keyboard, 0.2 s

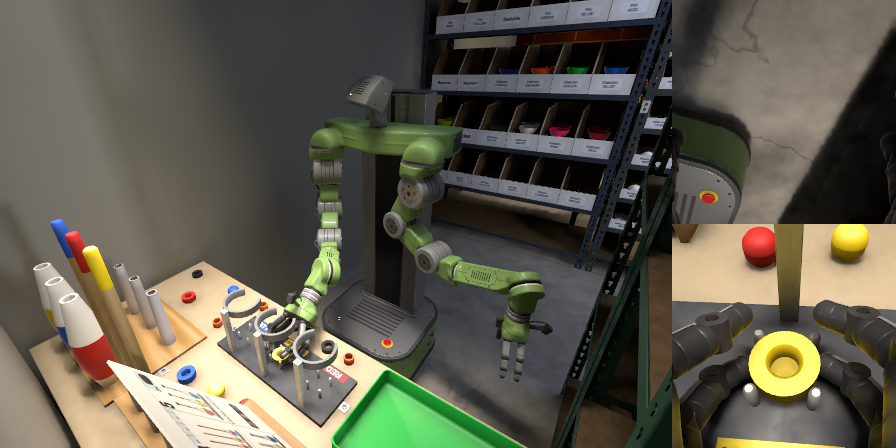R -182 692 635, -49 47 -73, -83 0 56, 35, tips 18 -25 146, 18 25 147, -18 27 147, -18 -27 147. L 474 828 718, 0 100 0, -34 0 -94, 126, tips 18 74 147, 18 -74 147, -18 -74 147, -18 74 147. Base. Camera 1341, -2 45 89, 100 5 0

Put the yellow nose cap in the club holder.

R> a1 r1 w1 middle 0 -1 0 ring 0 1 -1
